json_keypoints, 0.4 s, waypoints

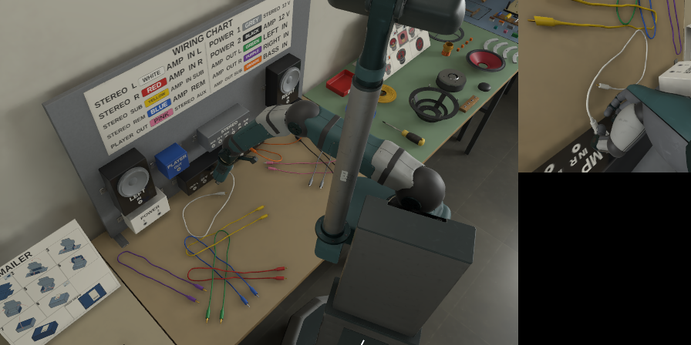R 251 641 66, 67 24 -70, -74 30 -60, 11, tips 18 29 106, 17 65 108, 7 44 74. Base. Camera -682 121 1326, 59 24 -77, 37 -93 0
{"arm": {"points": [170.7, 612.1, 150.6, 262.4, 636.5, 75.6, 239.8, 645.7, 57.2], "thumb": [17.7, 28.7, 106.3], "index": [17.4, 65.1, 108.2], "middle": [6.6, 43.6, 73.7]}, "base": [0.0, 0.0, 0.000]}

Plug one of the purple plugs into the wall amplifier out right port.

{"arm": {"points": [114.9, 494.9, 195.4, 205.7, 523.5, 120.6, 182.3, 531.6, 101.8], "thumb": [17.6, 28.8, 106.3], "index": [17.5, 65.2, 108.3], "middle": [6.6, 43.7, 73.1]}}
